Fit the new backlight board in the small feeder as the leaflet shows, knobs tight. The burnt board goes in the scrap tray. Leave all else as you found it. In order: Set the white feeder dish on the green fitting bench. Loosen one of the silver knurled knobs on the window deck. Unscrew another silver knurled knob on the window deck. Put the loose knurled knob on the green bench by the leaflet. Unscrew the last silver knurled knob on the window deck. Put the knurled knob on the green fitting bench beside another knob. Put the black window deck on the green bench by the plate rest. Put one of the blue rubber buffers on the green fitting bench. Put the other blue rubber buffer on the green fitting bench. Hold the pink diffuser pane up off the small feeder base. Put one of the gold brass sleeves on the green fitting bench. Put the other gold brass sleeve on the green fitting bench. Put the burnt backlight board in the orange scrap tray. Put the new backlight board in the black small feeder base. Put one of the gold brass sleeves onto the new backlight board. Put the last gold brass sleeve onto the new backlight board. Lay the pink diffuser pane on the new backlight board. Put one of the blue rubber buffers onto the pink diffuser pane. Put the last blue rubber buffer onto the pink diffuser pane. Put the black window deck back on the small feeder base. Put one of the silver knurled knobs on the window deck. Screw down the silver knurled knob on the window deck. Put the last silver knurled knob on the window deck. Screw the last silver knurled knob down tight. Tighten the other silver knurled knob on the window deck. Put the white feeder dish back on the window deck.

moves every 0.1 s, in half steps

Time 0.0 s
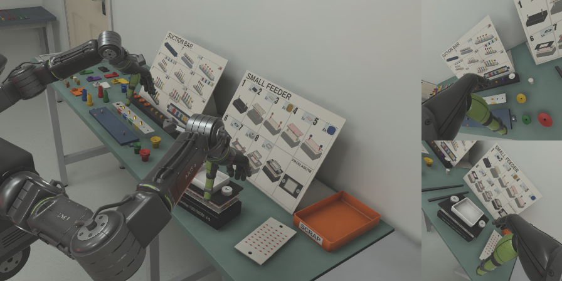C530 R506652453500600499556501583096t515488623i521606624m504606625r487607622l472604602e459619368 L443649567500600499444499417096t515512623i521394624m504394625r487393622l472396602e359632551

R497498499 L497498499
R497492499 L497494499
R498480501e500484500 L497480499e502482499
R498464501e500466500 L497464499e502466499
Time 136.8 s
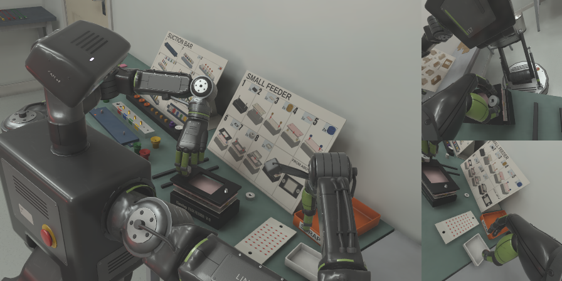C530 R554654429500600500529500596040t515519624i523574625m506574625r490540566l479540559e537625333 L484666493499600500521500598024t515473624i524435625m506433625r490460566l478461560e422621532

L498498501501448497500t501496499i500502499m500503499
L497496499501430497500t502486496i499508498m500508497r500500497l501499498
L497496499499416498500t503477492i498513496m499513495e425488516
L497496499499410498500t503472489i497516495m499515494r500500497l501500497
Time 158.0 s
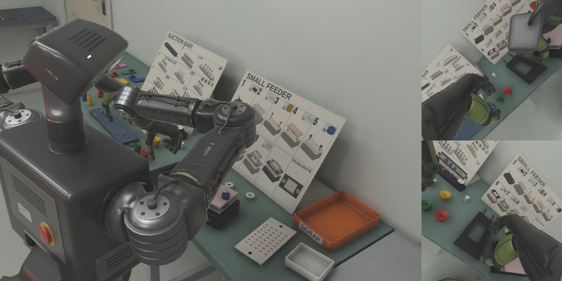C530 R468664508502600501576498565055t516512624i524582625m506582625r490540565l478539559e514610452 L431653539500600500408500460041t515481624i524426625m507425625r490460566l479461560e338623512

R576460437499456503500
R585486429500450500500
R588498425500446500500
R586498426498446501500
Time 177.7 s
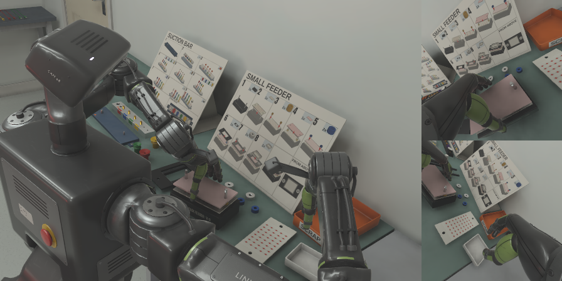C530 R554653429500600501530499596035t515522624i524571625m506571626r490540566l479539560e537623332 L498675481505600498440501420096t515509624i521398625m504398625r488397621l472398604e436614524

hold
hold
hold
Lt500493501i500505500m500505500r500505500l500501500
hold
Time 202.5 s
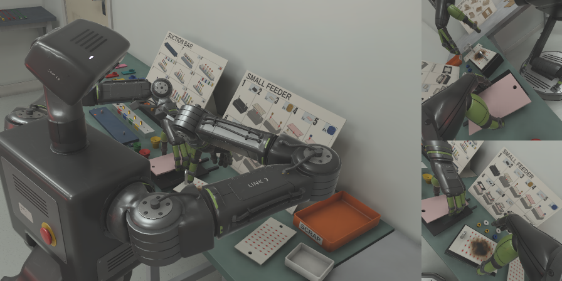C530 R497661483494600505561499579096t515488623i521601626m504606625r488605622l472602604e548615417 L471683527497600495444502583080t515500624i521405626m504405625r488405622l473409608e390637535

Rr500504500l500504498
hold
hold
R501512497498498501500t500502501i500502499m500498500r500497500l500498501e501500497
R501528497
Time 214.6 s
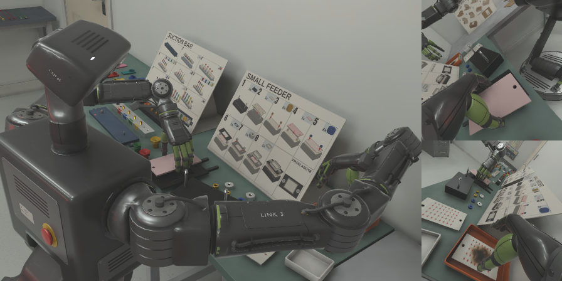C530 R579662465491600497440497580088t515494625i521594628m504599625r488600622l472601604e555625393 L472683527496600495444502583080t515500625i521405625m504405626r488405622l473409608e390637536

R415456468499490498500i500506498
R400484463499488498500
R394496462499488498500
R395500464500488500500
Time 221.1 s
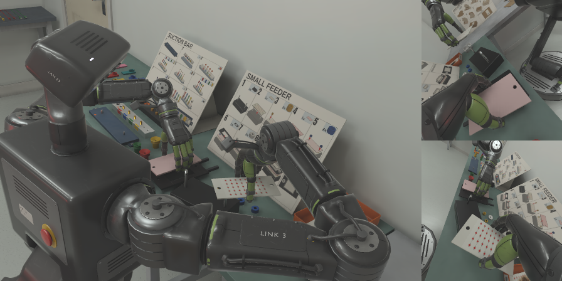C530 R520659464494600499489501599078t515500625i521593626m504593625r488593622l473590609e555621371 L472683527496600495444502583080t515500625i521405626m504405626r488405622l473409608e390637536

R440498544501568502500
R440500547501572502500
R436506549501578502500
R441512546502570499500
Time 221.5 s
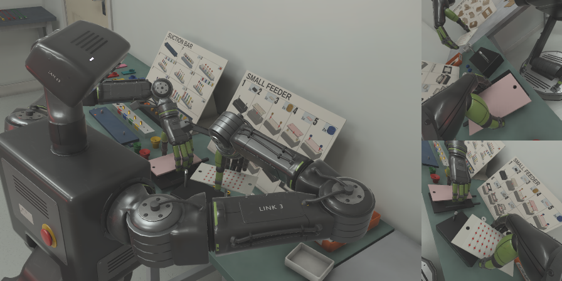C530 R507660474493600502541501591078t515500625i521593626m504593625r488593622l473590609e554616395 L472683527496600495444502583080t515500625i521405626m504405626r488405622l473409608e390637536

R460522530502548499500
R480522513500524500500
R494512501500508500500
Rt501532498i499482500
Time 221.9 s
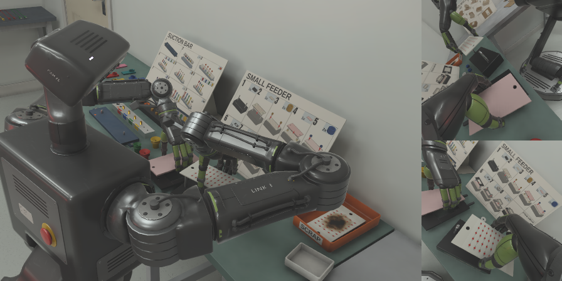C530 R502664479495600504560500580078t515500625i521593626m504593625r488593622l473590609e551616410 L471683527497600495444502583080t515500625i521405626m504405626r488405622l473409608e390637536

hold
hold
hold
hold
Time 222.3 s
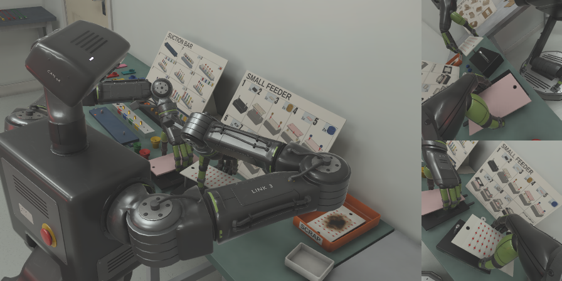C530 R502664479495600505560500580078t515500625i521593626m504593625r488593622l473590609e551616410 L471683527497600495444502583080t515500625i521405626m504405626r488405622l473409608e390637536

R500498496
Lt499487500i501506500m500504499r499502500
R501498497
R501498497
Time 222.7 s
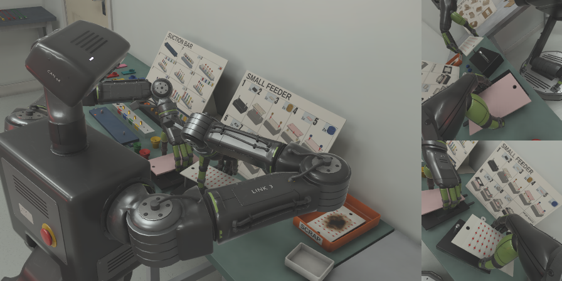C530 R502664479495600505560500580078t515500625i520593626m504593625r488593622l473590609e551616410 L472683527497600495444502583080t515500624i522405625m504405625r487405621l473409608e390637536

hold
hold
R491498505
R484500512
R479502515
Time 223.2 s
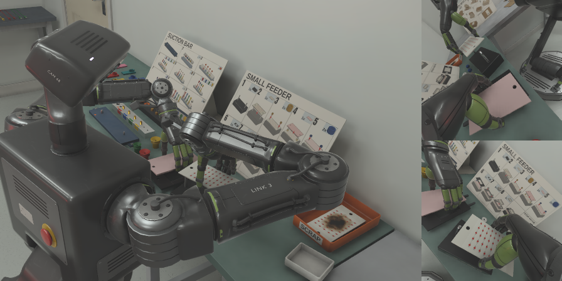C530 R500664480495600504560500580078t515500625i520593626m504593625r488593622l473590609e550616412 L472683527497600495444502583080t515500624i522405625m504405625r487405621l473409608e390637536

R479502515
R485504509
R495506503
R499508498
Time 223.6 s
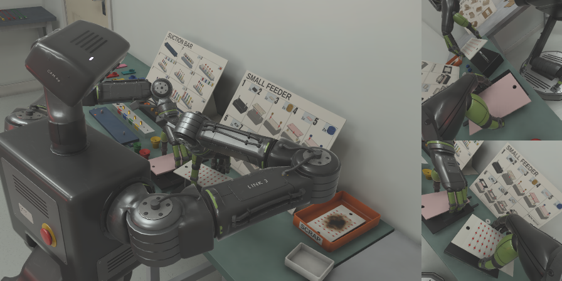C530 R497666483495600504560500580078t515500625i520593626m504593625r488593622l473590609e548617417 L471683527497600495444502583080t515500624i522405625m504405625r487405621l473409608e390637536

R501508497
R501508497
R501508497
R499506498
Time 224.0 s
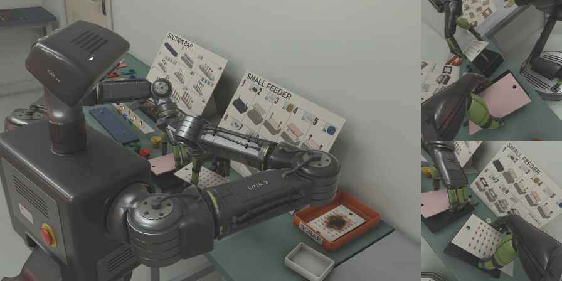C530 R497668483495600504560500580078t515500625i520593626m504593625r488593622l473590609e548619417 L472683527497600495444502583080t515500624i522405625m504405625r487405621l473409608e390637536

R499506498 Lt501487501i499506501r501502500
R501504497
hold
hold
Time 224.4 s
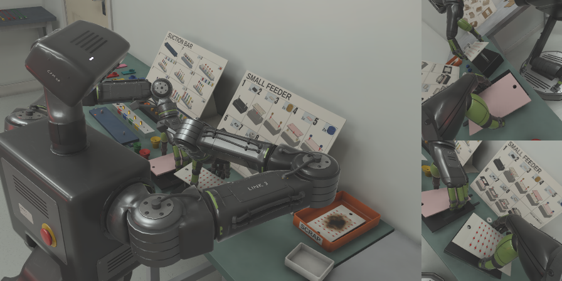C530 R497670483495600505560500580078t515500625i520593626m504593625r488593622l473590609e548619417 L471683527497600495444502583080t516499625i521405625m504405625r488405621l473409608e390637536

hold
R499496498502500499500
R501496497503502501500
hold
Lt499487501i500507501r500503501
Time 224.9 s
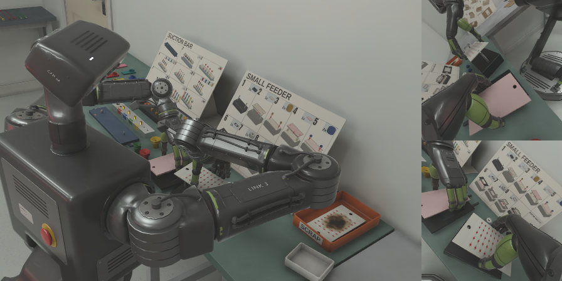C530 R498669483494600506561499579078t515500625i520593626m504593625r488593622l473590609e548620416 L471683527497600495444502583080t516499625i521405625m504405625r488405621l473409608e390637536

R498496497502498499500
Rt502532499m501489499r499496500
R499498498498500497500 Lr500501500
R499500498495500496500
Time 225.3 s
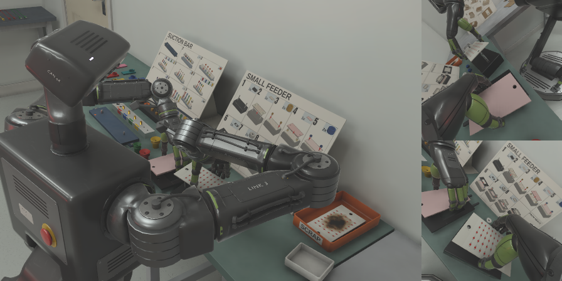C530 R497669483496600505560498580078t515500625i520593626m505593625r487592622l473590609e548619417 L472683527497600495444502583080t515499625i521405625m504405625r488405622l473409608e390637536

R499502498495500496500
R499502498497500495500
hold
hold
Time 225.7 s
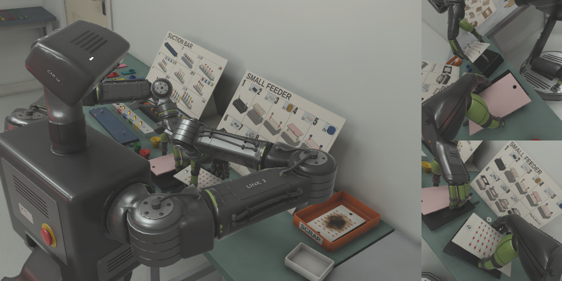C530 R497670483498600503560499580078t516500625i520593626m505593625r487592622l473590609e547619419 L471683527497600495444502583080t515499625i521405625m504405625r488405622l473409608e390637536

hold
R499498498498500497500t500533498r500496500
R499500498497500495500
R500502500497500495500
R502502499497500495500
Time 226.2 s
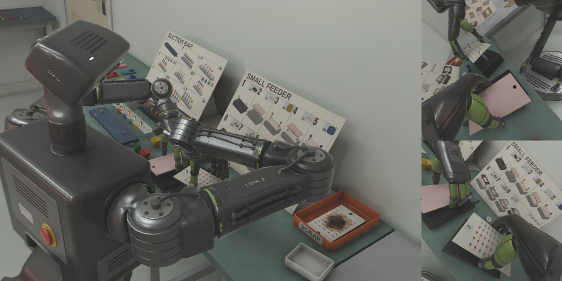C530 R497671483501600501560498580078t515500625i520593626m505593625r487592622l473590609e546619421 L471683527497600495444502583080t515499625i521405625m504405625r488405622l473409608e390637536

R501506497497500495500
R501508497498500497500
hold
Rr501496500
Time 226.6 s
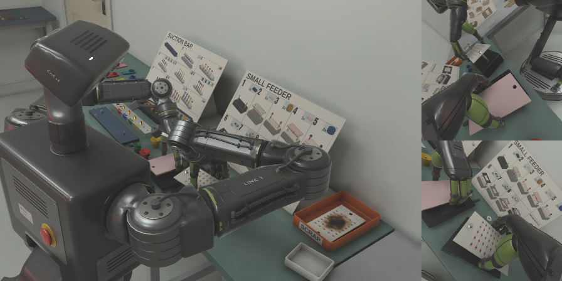C530 R497672483504600499559498580078t515500625i521592626m505593625r487590622l473590609e546619422 L471683527497600495444502583080t515499625i521405625m504405625r488405622l473409608e390637536

R501498497
hold
R501498497499500498500
R501500497498500497500
R500500500497500495500
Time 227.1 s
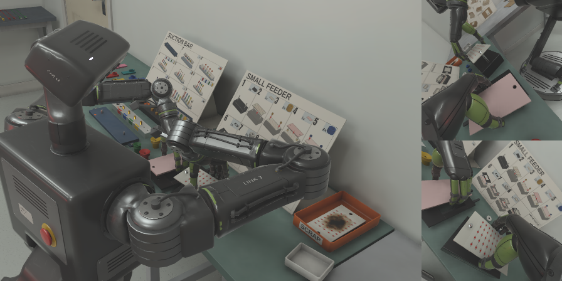C530 R497672483505600499559498580078t515500625i521592626m505593625r488589621l473590609e545619423 L471683527497600495444502583080t515499625i521405625m504405625r488405622l473409608e390637536

R500500500497500495500
R501502497495500496500
R501502497495500496500
R501502497496498493500t500533498i500482500r500500501
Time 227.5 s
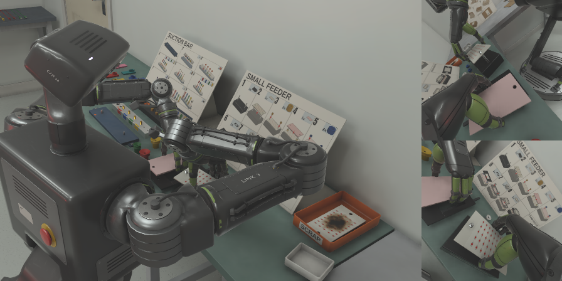C530 R497673483508600495560499580078t515500625i521592626m505593625r488587621l473590609e544618425 L471683527497600495444502583080t515499625i521405625m504405625r488405622l473409608e390637536

R501502497496498493500
R500502500497500495500
Rm499489498r500499500
hold
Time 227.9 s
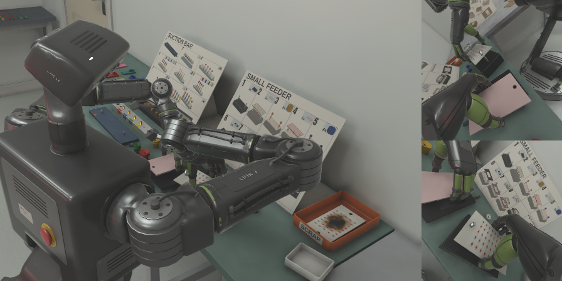C530 R497674483512599493559499581078t516500625i521592626m505593625r488587622l473590609e543618427 L471683527497600495444502583080t515499625i521405625m504405625r488405622l473409608e390637536

R501496497
hold
R501496497499500498500
R501498497498500497500
R499502498497500495500
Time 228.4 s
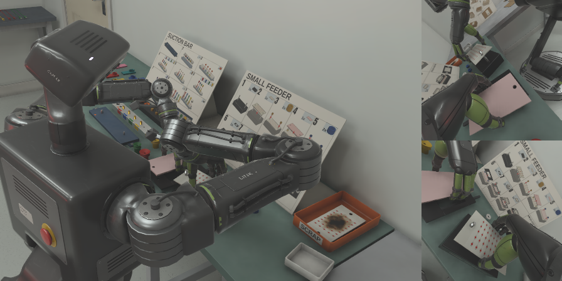C530 R497674483513599492559499581078t516500625i521592626m504593625r488587622l473590609e542617427 L471683527497600495444502583080t515499625i521405625m504405625r488405622l473409608e390637536

R499504498496500493500
R502504499496500493500
hold
hold
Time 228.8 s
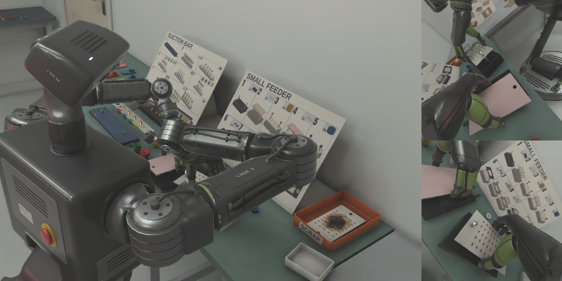C530 R497675483517598489559499581078t516500625i521592626m504593625r488587622l473590609e541617430 L471683527497600495444502583080t515499625i521405625m504405625r488405622l473409608e390637536

R502506499499500498500
R502516499498500497500
R502524499t498533498m500489499r500501500
R503526498499500498500i499483500m500490499r500498500
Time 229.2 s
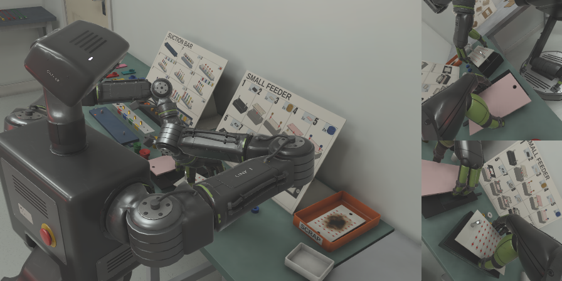C530 R497678483519598488559499581078t515499625i521592626m504593625r488587622l473590609e540619431 L471683527497600495444502583080t515499625i521405625m504405625r488405622l473409608e390637536

R503518498
hold
Rr500501500
hold
R502502496t499525500i500488501m500493500r501500500
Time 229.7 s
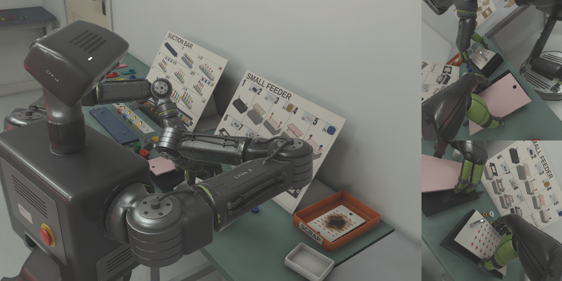C530 R497680483519597488559499581078t515499625i521592626m504593625r487587621l473590609e540620431 L471683527497600495444502583080t515499625i521405625m504405625r488405622l473409608e390637536

Rt499508501i500496501m500497500r500499500
Rt500499500i500501500m500501500r500501500l500501500
Rt500497500i500503500m500503500r500503500l500503499
R501500497t500496500i500505500m500505500r500506500l500505498
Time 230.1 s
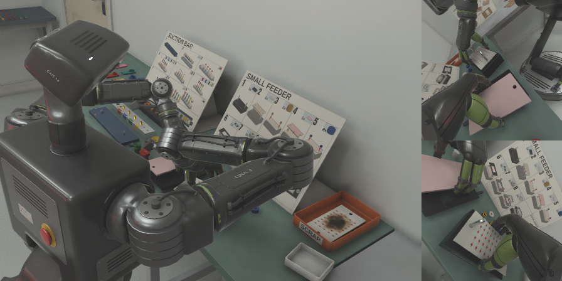C530 R498680483519597488559498581084t515496624i521594626m504595625r488589621l473592608e540620431 L472683527497600495444502583080t515499625i521405625m504405625r488405622l473409608e390637536

Rt500492499i500509500m500511500r500520500l500511495
Rt500491498i500508499m500508500r500515500l500508496
Rt500493498i500506499l499507496
Rt500499500i500502499
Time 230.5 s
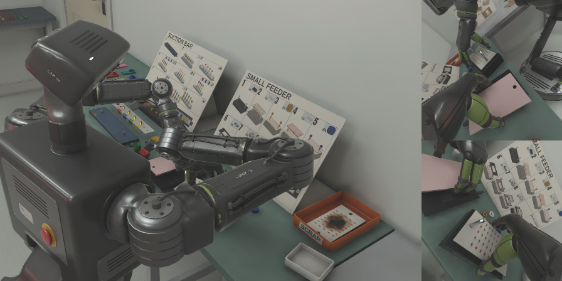C530 R498680483519597488559499581096t515487623i521604625m504604625r488605622l473599605e540620431 L472683527497600495444502583080t515499625i521405625m504405625r488405622l473409608e390637536

Rt500502501l499504498
Rt500503501 Lt498487501i501506501m499504501
R501492497
R501482497
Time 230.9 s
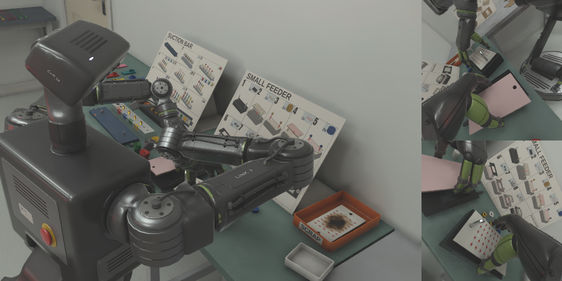C530 R498679483519597488559499581096t515489624i521604624m504604625r488605622l472602604e540620431 L471683527497600495444502583080t514499625i522405625m503404626r488404622l473409608e390637536

R501472497 Lt500488501
R501466497
R501476497
hold
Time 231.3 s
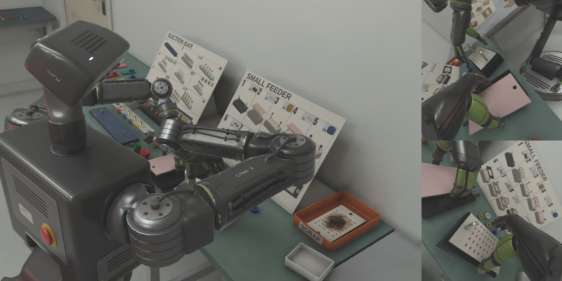C530 R498674483519597488559499581096t515490624i521604624m504604625r488605622l472602604e540617431 L471683527497600495444502583080t514499625i522405625m503404626r488404622l473409608e390637536

Lt501487500
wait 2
Rr500498500
Ri501501500m501501500r500480500l501493503
Rt500499499i502502500m501502500r501449486l503466504
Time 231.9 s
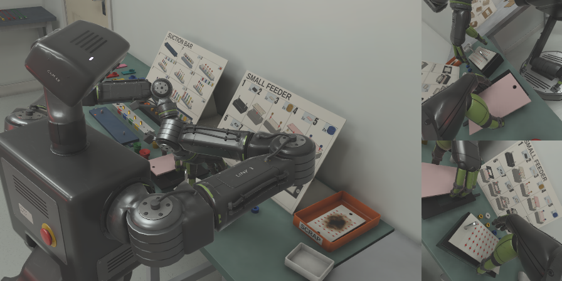C530 R498674483519597488559499581096t515490624i522604624m504604625r488598622l472600605e540617431 L471683527497600495444502583080t515499625i522405625m503404626r488404622l473409608e390637536

Rt500498499m502502500r502443460l507441485
Rr502461449l506448457
Rm501501500r502487462l504476454
hold
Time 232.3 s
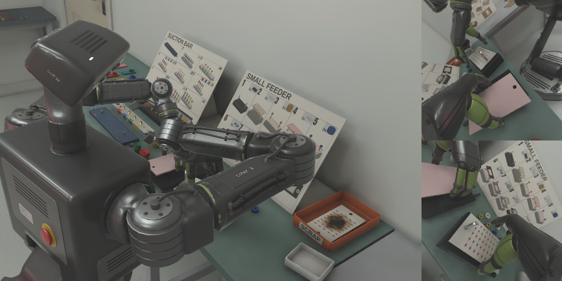C530 R498674483519597488559499581096t515488623i523606624m506606625r490540572l479537569e540617431 L471683527497600495444502583080t515499625i522405625m503404626r488404622l473409608e390637536

Rr500500495l500501494
Rr500500498l500500498 Lt501488501i499507501m501505500
Rl500500498
R499494498t500514502i500492501m500491500e500492500
R499482498500498500500t500518502i500488501m500487500e501484497
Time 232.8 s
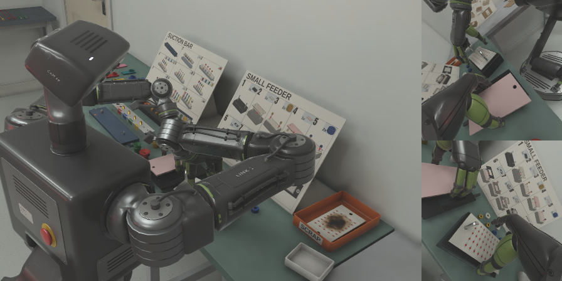C530 R498674483519597488559499581096t515491623i523603625m506604625r490540566l479539560e540617431 L471683527497600495444502583080t515499625i521405626m504405626r488404622l473409608e390636536

R500464500501494502500t500516501i500487500m500487500e504478491
R502442503502486503500t500512500i500489500m500488500e511468477
R506432510503470505500t500513500i500488500m500488500
R511444526503440508500t500515500i500488500m500488500
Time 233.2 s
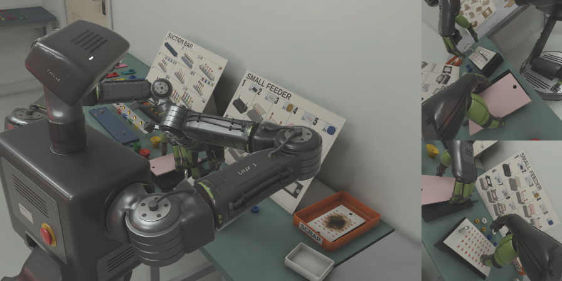C530 R498664485518598491549499587061t515511625i523586625m506586625r490540566l479539560e542611426 L471683527497600495444502583080t515499625i521405626m504405626r488404622l473409608e390637536

R517460539503418512500t500512500i500488500m500488500
R521480546502410515500t500508500i500488500m500488500
R521492546502410515500t500502500i500495500m500495500e529526444
R519498542501416513500t500502500i500495500m500495500e516522469
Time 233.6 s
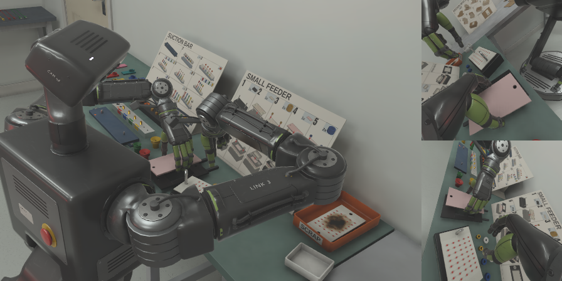C530 R501659493512599499496501600036t515522625i523573625m506573625r490540566l479539560e550615412 L472683527497600495444502583080t515499625i521405626m504405626r488404622l473409608e390636536

R517498539498422513500t500504499l500500499
R514520538496426512500t500501500
R514552538497430511500t501512498i500494499m500495499r500500499l500500499
R512578530498444508500t500499500i501500500m500500501r499500500l501500500
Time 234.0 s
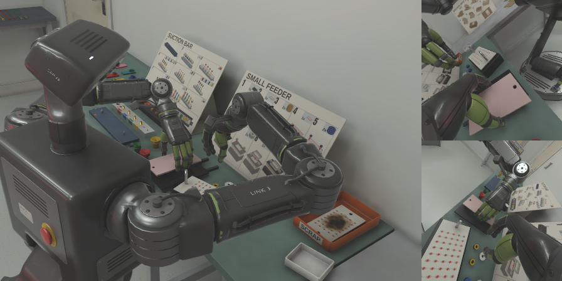C530 R505664503502600501438500578027t515527624i523568625m506569625r490540566l478539559e549624416 L471683527497600495444502583080t515499625i521405626m504405626r488404622l473409608e390636536

R506584517498466504500m500501500r499500500
R503572505500484500500r500500501e491536512
R502552499i500501500e497524502
R501528497
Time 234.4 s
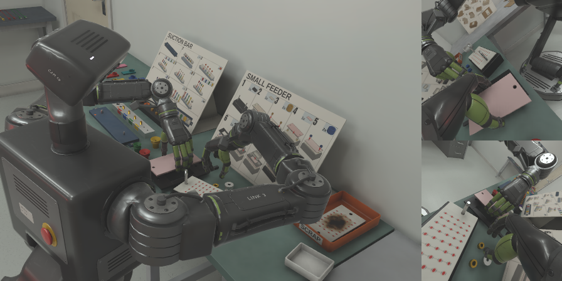C530 R506680506499600500426500567031t515524624i524570625m506570625r490540566l479539559e547633420 L471683527497600495444502583080t515499625i521405626m504405626r488404622l473409608e390636536

R501512497
hold
hold
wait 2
Lt499487500i500506500m500504499
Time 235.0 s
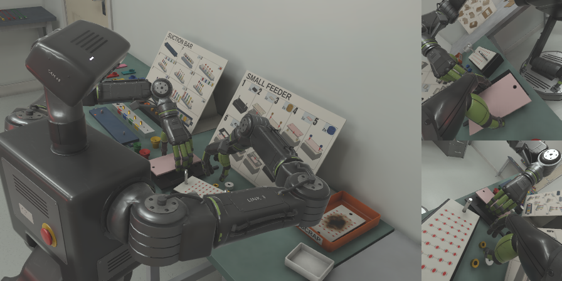C530 R506681506500600500426500567031t515524624i524570625m506570625r490540566l479539559e546634420 L471683527497600495444502583080t515499625i521405626m504405626r488404622l473409608e390636536

hold
hold
hold
hold
R501506497
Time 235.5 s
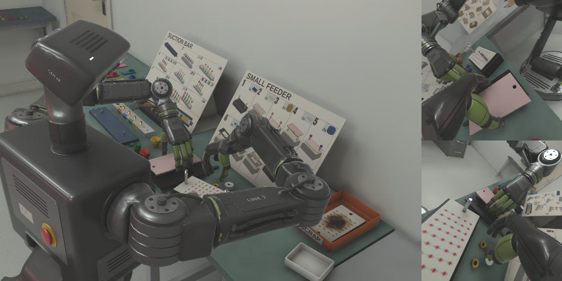C530 R506681506500600500426500567031t515524624i524570625m506570625r490540566l479539559e546634420 L471683527497600495444502583080t515499624i521405625m504405625r488404622l473409608e390636536

R502518496500498500500
R502530496
R501534497
R501530497
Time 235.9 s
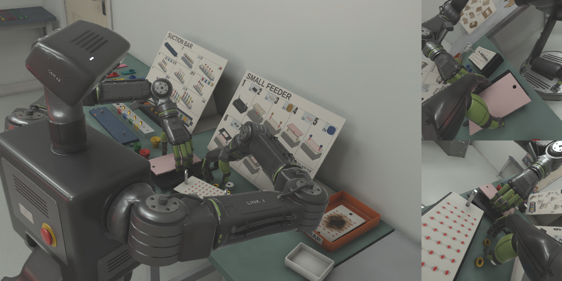C530 R506688506500600500425500566031t515524624i524570625m506570625r490540566l479539559e546638420 L472683527497600495444502583080t515499624i521405625m504405625r488404622l473409608e390637536

R501522497
R499512498
hold
R501498497
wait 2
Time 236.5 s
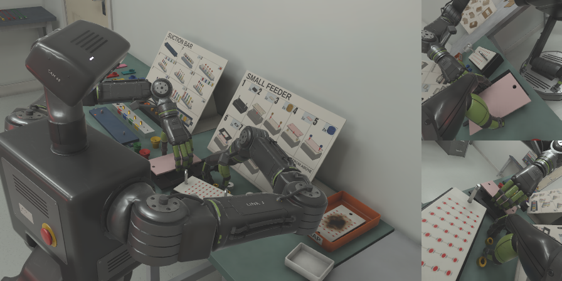C530 R506691506500600500425500566031t515524624i524570625m506570625r490540566l479539559e546639419 L471683527497600495444502583080t515499624i521405625m504405625r488404622l473409608e390636536

hold
Rt500504500i500495500m500496500
hold
Rt500504500i500495500m500496500
Rt500504500i500495500m500496500
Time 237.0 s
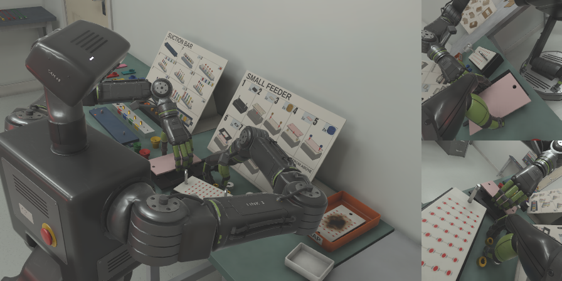C530 R506691506500600500425500566022t515528624i524564625m506566625r490540566l479539559e546639419 L471683527497600495444502583080t515499624i521405625m504405625r488404622l473409608e390636536

Ri500495500m500496500
Rt500503500i500495500m500496500
Rt500503500i500495500m500496500
Rt500504500i500495500m500496500
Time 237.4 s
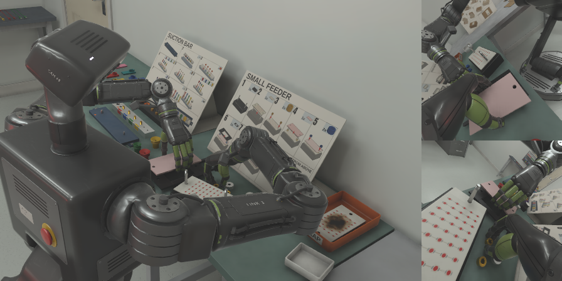C530 R506691506500600500425500566013t515532624i524558626m506561625r490540566l479539559e546639419 L471683527497600495444502583080t515499624i521405625m504405625r488404622l473409608e390636536

Ri500494500m500495500
Rt500501500i499499500m500499500
Rt500506498i499498498m500498498r500500498l500500499
Rt501511497i498496498m500497498r500500497l500500498
